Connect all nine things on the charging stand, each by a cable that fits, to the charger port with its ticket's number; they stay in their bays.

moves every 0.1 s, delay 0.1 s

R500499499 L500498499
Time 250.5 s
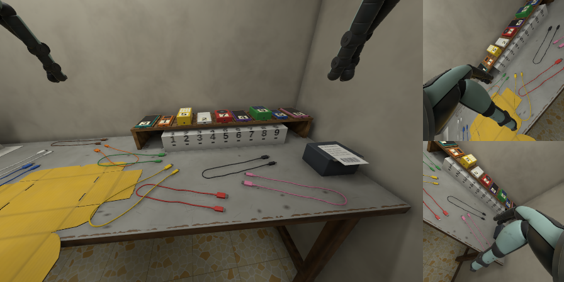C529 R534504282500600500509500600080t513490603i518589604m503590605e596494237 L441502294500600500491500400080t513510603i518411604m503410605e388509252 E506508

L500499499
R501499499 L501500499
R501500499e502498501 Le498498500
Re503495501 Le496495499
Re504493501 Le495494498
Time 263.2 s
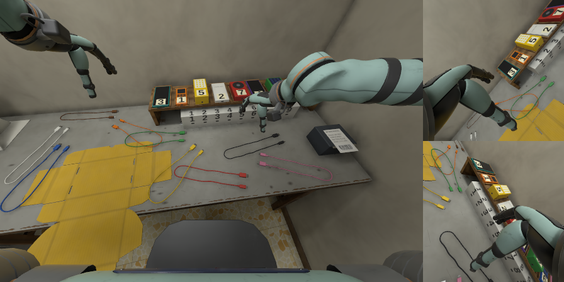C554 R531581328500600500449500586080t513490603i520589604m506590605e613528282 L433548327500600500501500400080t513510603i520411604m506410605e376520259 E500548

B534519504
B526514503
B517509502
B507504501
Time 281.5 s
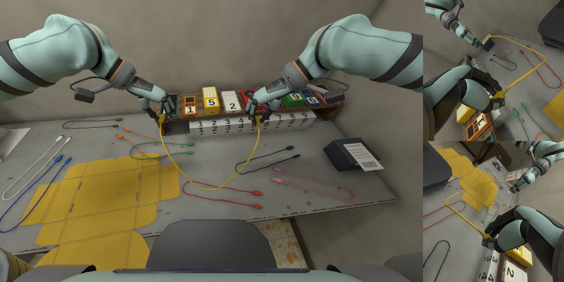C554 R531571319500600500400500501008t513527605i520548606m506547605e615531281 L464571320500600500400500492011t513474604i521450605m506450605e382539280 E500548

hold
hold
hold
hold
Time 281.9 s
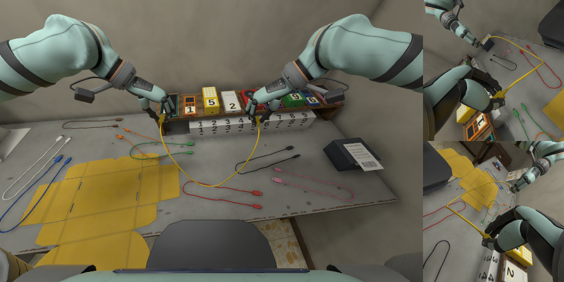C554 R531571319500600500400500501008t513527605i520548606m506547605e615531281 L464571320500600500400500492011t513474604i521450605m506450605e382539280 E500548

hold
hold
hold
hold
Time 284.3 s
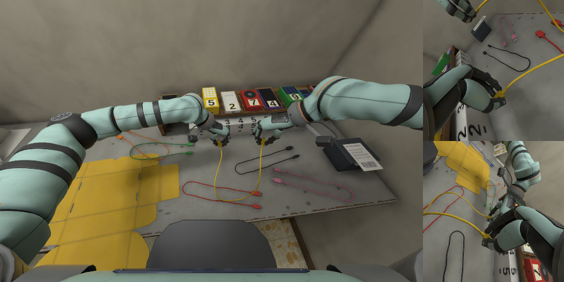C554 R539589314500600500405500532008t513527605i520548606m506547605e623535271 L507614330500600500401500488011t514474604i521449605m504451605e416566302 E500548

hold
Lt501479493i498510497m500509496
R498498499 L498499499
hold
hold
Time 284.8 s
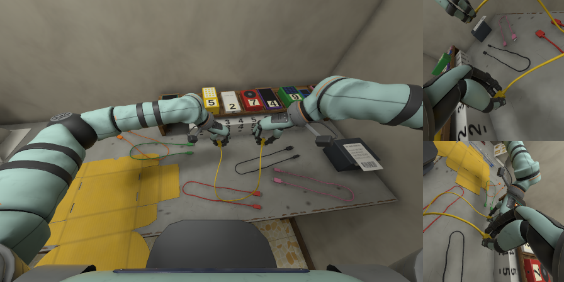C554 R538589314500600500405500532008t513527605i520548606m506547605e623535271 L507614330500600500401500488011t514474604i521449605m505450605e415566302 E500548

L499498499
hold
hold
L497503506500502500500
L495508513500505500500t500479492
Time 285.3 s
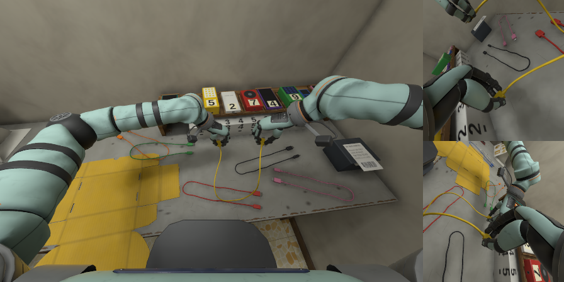C554 R538589314500600500405500532008t513527605i520548606m506547605e623535271 L506614330500600500401500489011t514474605i521449606m505450605e415566302 E500548

L494511518500507500500
L494513521500509500500
L494513520500508500500
L495511517501505500500
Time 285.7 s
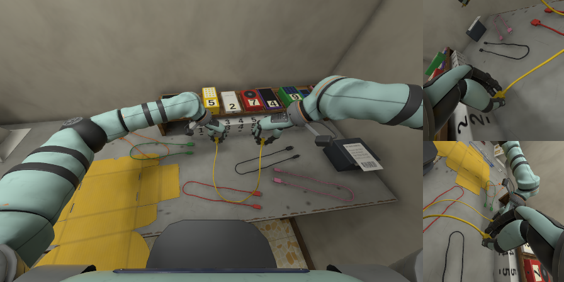C554 R538589314500600500405500532008t513527605i520548606m506547605e623535271 L504620339500600499400500500011t513474604i521450605m505450605e419570302 E500548

L496508512501503500500
L497504508
L498502506
L498501504
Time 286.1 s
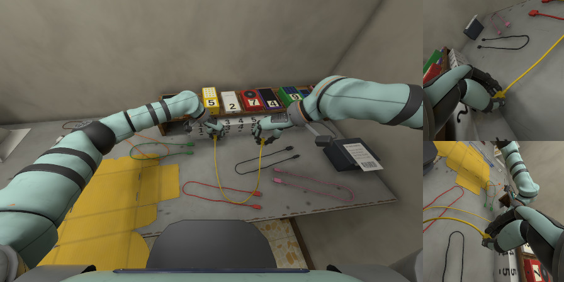C554 R538589314500600500405500532008t513527605i520548606m506547605e623535271 L503624344500600500400500504011t513474604i521450605m505450605e423572302 E500548

L499500501
hold
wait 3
L498499499
L498499501
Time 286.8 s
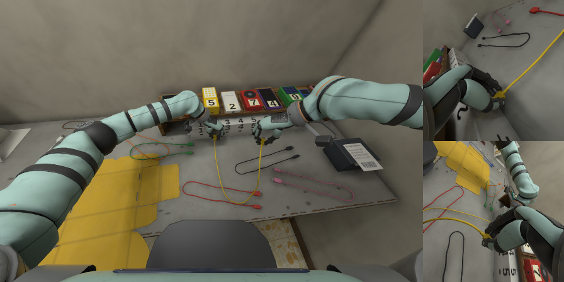C554 R538589314500600500405500532008t513527605i520548606m506547605e623535271 L503625345500600500400500504011t513474604i521450605m505450605e424573302 E500548

L498498503
L498498502
L497499501
L497499501
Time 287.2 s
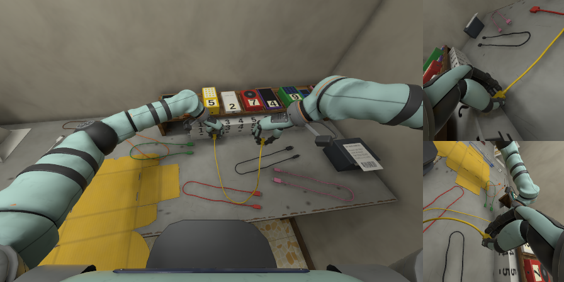C554 R538589314500600500405500532008t513527605i520548606m506547605e623535271 L502625346500600500400500504011t513474604i521449606m505450605e424573302 E500548

L497499501
hold
hold
Rt501517494m499493497 L498499502t502477490i497512495m500513493
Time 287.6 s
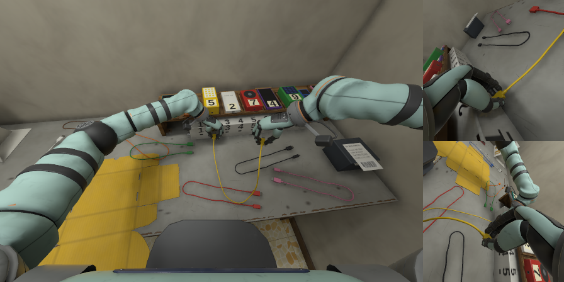C554 R538589314500600500405500532008t513527605i520548606m506547605e623535271 L502625347500600500400500504011t513473604i521449606m505449606e424573303 E500548

L498499503500501500500t502475489i497513494m500514493
L498499504i497514494
L498500505501501500500t502475489
hold
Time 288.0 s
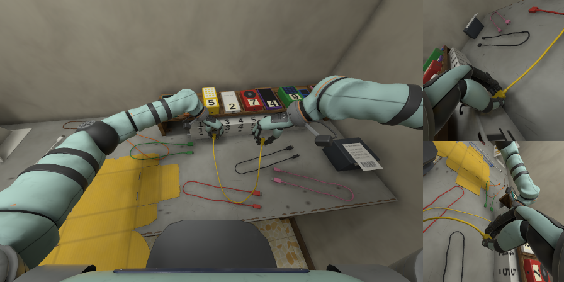C554 R538589314500600500405500532008t513527605i520548606m506548605e623535272 L502625348500600499400500505011t513473604i521450605m507449605e425573303 E500548

hold
hold
L499499504500492500500t502467482i496518492m497518490
L500499505500485500500t503465480i496519491m497519489
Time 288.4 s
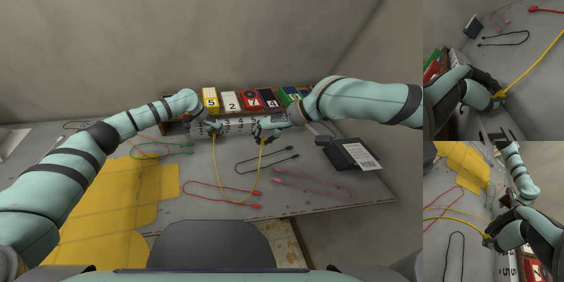C554 R538589314500600500405500532008t513527605i520548606m506548605e623535272 L502625348500600500400500505011t514473604i521449605m507449605e425573303 E500548

L499499506500487500500
L497499508501491500500t502466481i497521490m500520489
L495499507501495500500i500523490
L494499507
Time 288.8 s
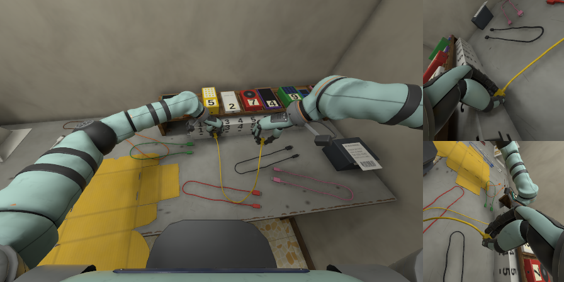C554 R538589314500600500405500532008t513527605i520548606m506548605e622535272 L502625349500600500401500489010t516471604i515448605m504450605e423573303 E500548

L493500507t502465480i499521491
L493499506
L495499506
L498500506500498500500
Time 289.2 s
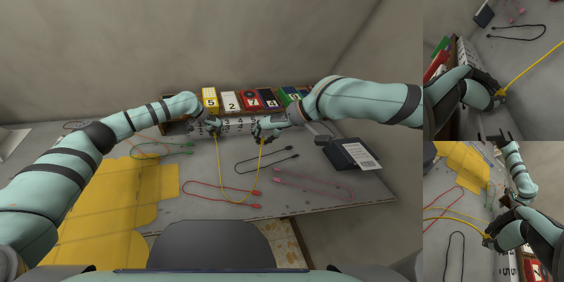C554 R538589315500600500405500532008t513527605i520548606m506548605e622535273 L502625350501600500401501489010t516471604i520448606m505449605e423573303 E500548

hold
hold
hold
L495500506500500500500
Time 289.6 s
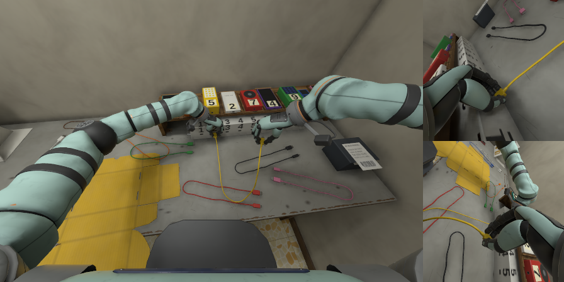C554 R538589315500600500405500532008t513527605i520548606m506548605e622535273 L502625350501600500401501488010t517472604i520448605m505449605e424573304 E500548

L493500506500501500500
L492500506500501500500
L492500506
L495499507500497501500
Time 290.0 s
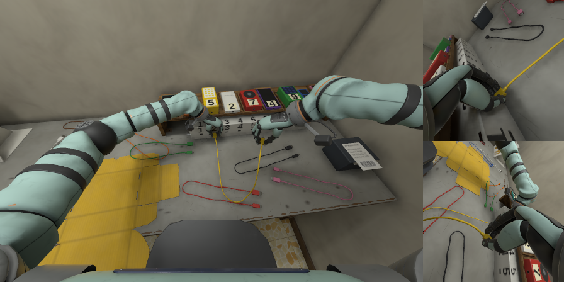C554 R538589315500600500405500532008t513527605i520548606m506548605e622535273 L501625350501600500400501492010t517471604i520448606m505449605e423573303 E500548

L498498507500494500500
L499499508500493500500
L499499508500494500500
L497500508500499500500
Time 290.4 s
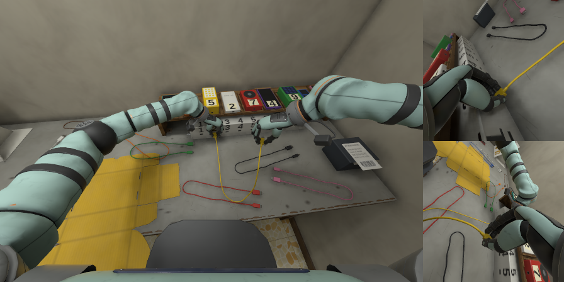C554 R538589315500600500405500532008t513527605i520548606m506548605e623535273 L503625351500600501401500487010t517472604i520448606m505449605e424573304 E500548

L494500508499502500500
hold
hold
hold
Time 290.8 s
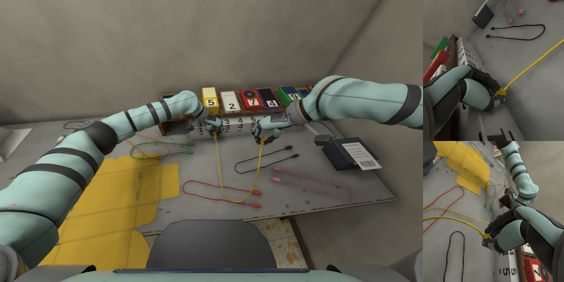C554 R538589315500600500405500532008t513527605i520548606m506548605e622535273 L502625351500600500401500490010t517472604i520448606m505449605e424573304 E500548

L496500504
Rt503517494i499491496 L496500501
L497500500
L497499499500498500500
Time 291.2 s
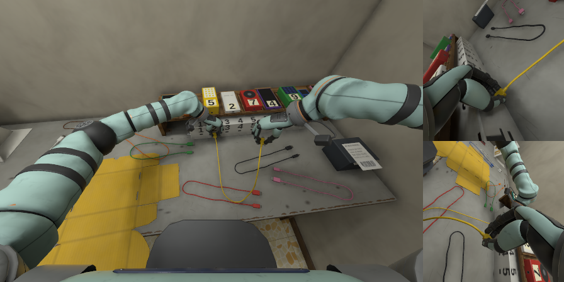C554 R538589315500600500405500532008t513527605i520547606m506548605e622535272 L502625350500600500401500489010t517471604i520448606m505449605e423573303 E500548

L497499499
hold
hold
hold
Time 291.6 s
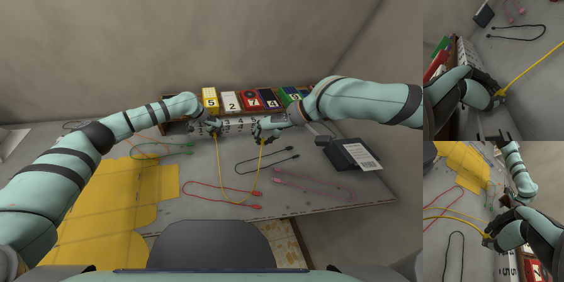C554 R538589314500600500405500532008t513527605i521547605m506548605e622535271 L502625349500600500401501488010t516471604i520448606m504449605e422572302 E500548

Lt502473487i498516493m500515492
Lt501490497i499506498m500506498
L497499499t500501500i500499500m500499500
Lt500501500i499499500
Lt500501500i500498500m500499500
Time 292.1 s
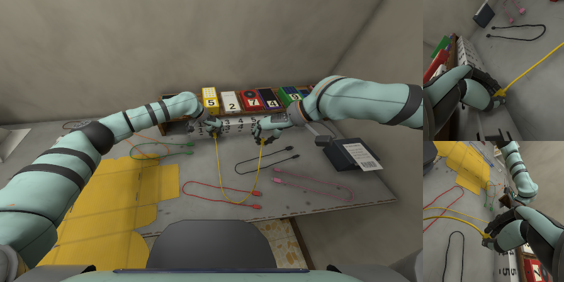C554 R538589314500600500405500532008t513527605i521547605m506548605e622535271 L502625349500600500401500488013t516473604i520447606m504447606e422572302 E500548

Lt500502500i500498500m500499500
Lt500506500i500495500m500496500
Lt499508500i500493500m500493499
Lt498506500i500496499m500493498
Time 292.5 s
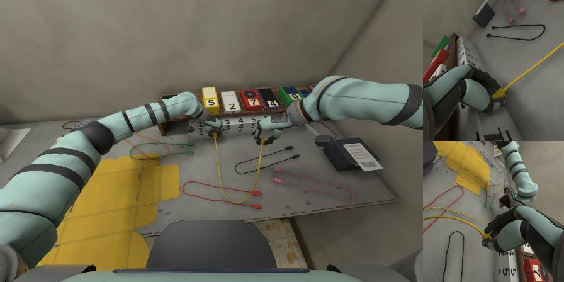C554 R538589314500600500405500532008t513527605i521547605m506548605e623535271 L502625349500600500401500488018t515475604i520444606m505445606e422572302 E500548

Lt498503500m501494498
hold
Lm501498500
hold
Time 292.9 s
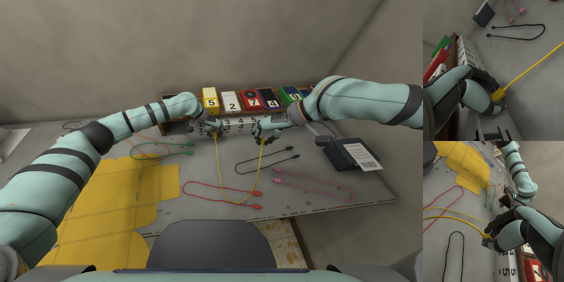C554 R538589314500600500405500532008t513527605i521547605m506548605e623535271 L502625349500600500401500488030t513481604i520440605m505438604e422572302 E500548

Lm500501501
hold
Lm500503501
R498499499 L499497498
R496499504500498500500 L500488493e497491503
R493499509500495500500 L500477488
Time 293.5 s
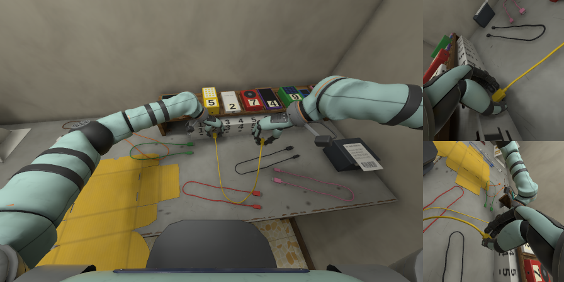C554 R538589315500600500405500531008t513527605i521547605m506548605e622535272 L502623347500600500401500488029t513481604i520440605m506440605e421570302 E500548

R491499513500492500500 L498466484499499501500
R489499516501491500500 L495459480
R488500518501490500500 L490458480
R489500518500490500500 L486457481
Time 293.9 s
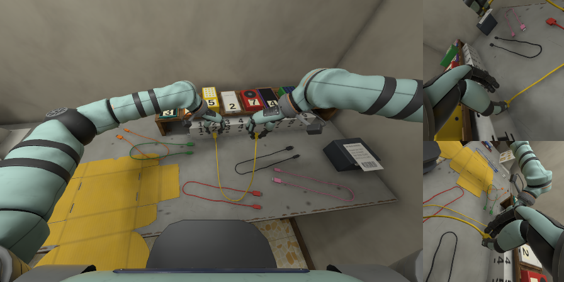C554 R534590321500600500402500520008t513527605i521547605m506548605e619538278 L501609341499600500401499486029t513481604i520440605m506440605e416563303 E500548

R489500518500491500500 L482458481499499499500
R488500518501491500500 L478461481
R488500518501490500500 L472467479499499500500
R489500519501490500500 L467473478
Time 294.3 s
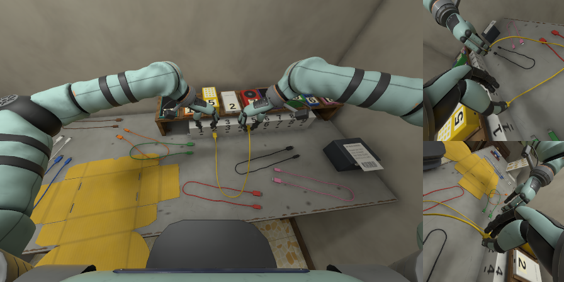C554 R529590330500600500400500505008t513527605i521547605m506548605e612542287 L492592333500600500401500485029t513481604i520440605m506440605e405552299 E500548

R488501520501491499500 L463478477499499500500
R488502521501491499500 L463482477
R489503518501493500500 L468486480499499501500
R492503513500496500500e483503512 L475489484499499501500
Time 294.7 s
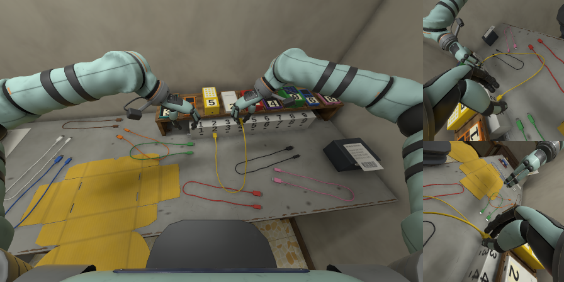C554 R524592339500600500401500490008t513527605i521547605m506548605e603546295 L477583323500600500401500483029t513481604i520440605m506440605e391545289 E500548

R496501507 L487493491
R499499502501500500500 L496497497
hold
hold
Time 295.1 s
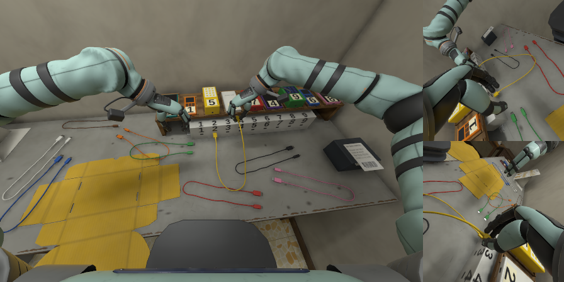C554 R522592342500600500401500487008t513527605i521547605m506548605e598546298 L472581320500600500402500483029t513481604i520440605m506440605e385542284 E500548

R501499498
hold
R500501502
R501505509500498500500
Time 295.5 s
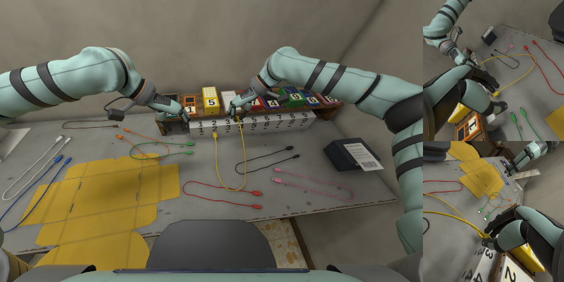C554 R523593342500600500401500488008t513527605i521547605m506548605e598546298 L472581320500600499402500483029t513481604i520440605m506440605e385542284 E500548

R502510515500496500500
R501513520500496500500
R501514522501496500500
R501512519501497500500
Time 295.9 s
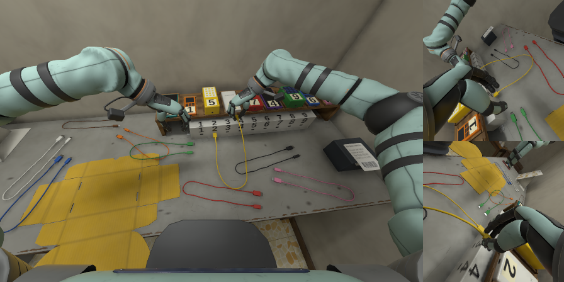C554 R523598350500600499402500482008t513527605i521547605m506548605e593550301 L472581320500600499402500483029t513481604i520440605m506440605e385542284 E500548

R500508514501498500500t504517494m499492496
R500505509
R500504506
R500502504
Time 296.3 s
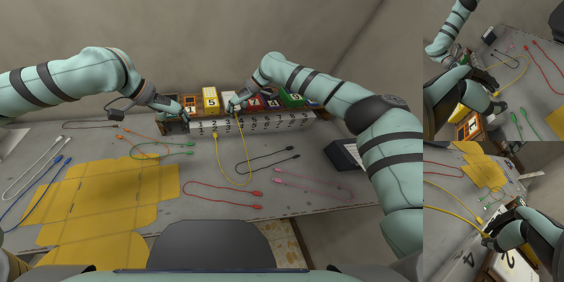C554 R523602356500600500402500479008t514527605i521548605m506547605e587554304 L472581320500600499402500483029t513481604i520440605m506440605e385542283 E500548

R500501502
hold
hold
R500498499t501517494i497490496m499493497
hold
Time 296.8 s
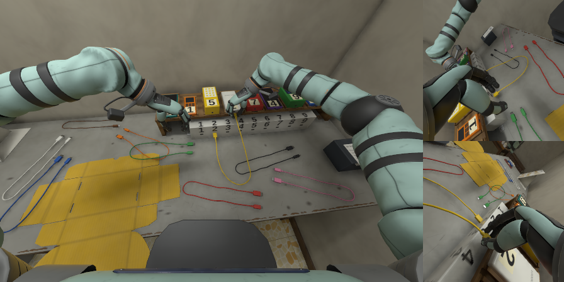C554 R523603358500600500402500479008t515527605i521548605m506547605e585554304 L472581320500600499402500483029t513481604i520440605m506440605e385542283 E500548

hold
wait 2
R501498498
hold
hold
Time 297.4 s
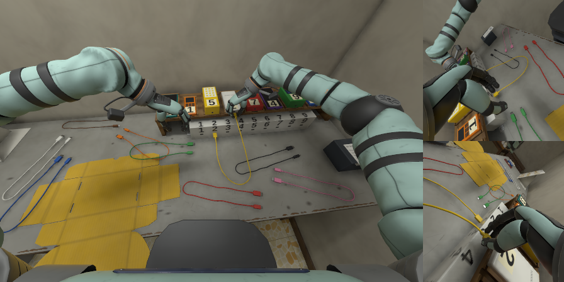C554 R523603358500600500402500479008t514527605i521548605m505547605e585554304 L472581320500600499402500483029t513481604i520440605m506440605e385542283 E500548

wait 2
R499499499
hold
Rt500517494m500494497
R500498501
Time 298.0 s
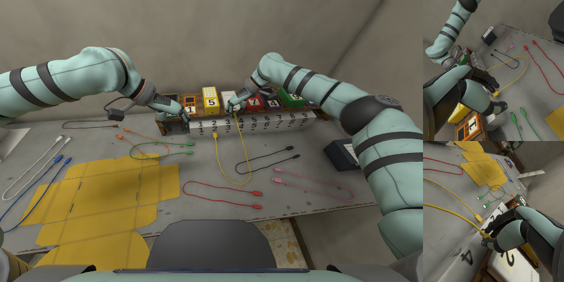C554 R523603358500600500402500479008t514527605i521548605m505547605e585554304 L472581320500600499402500483029t513481604i520440605m506440605e385542284 E500548

R500498503
R500498502
R501499501
R502499501
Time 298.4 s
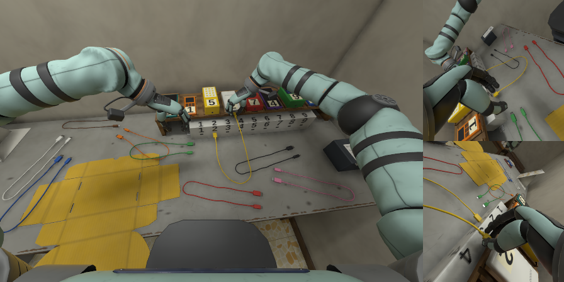C554 R523603359500600500402500479008t513527605i521548605m506548605e583555305 L472581320500600499402500483029t513481604i520440605m506440605e385542284 E500548

hold
L501499499
hold
hold
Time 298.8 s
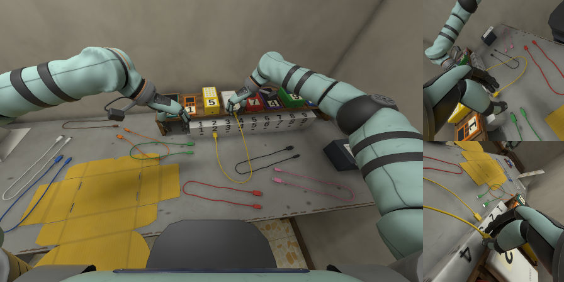C554 R523603359500600500402500479008t513527604i521548605m506548605e583555305 L472581320500600499402500483029t513481604i520440605m506440605e385542284 E500548

R501499502t502519493i497489495m499490496
R501499503500499500500t503524490i497486494m499488494
R500499503t503525490
R500500504500499500500
Rt502525489i495487494m497488494
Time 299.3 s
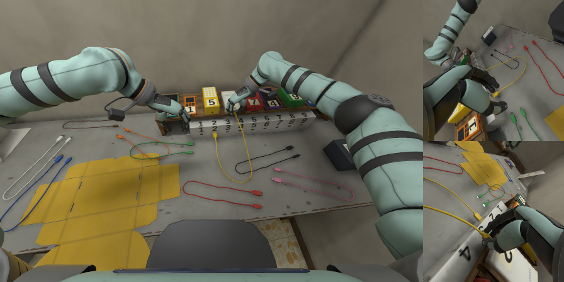C554 R523603361500600500402500478007t514528604i522547605m507548605e582555306 L472581320500600500402500483029t513481604i520440605m506440605e385542284 E500548

R500499502t501525489
hold
Ri496485493 L500499500
Rt501526488i496483492m500486493
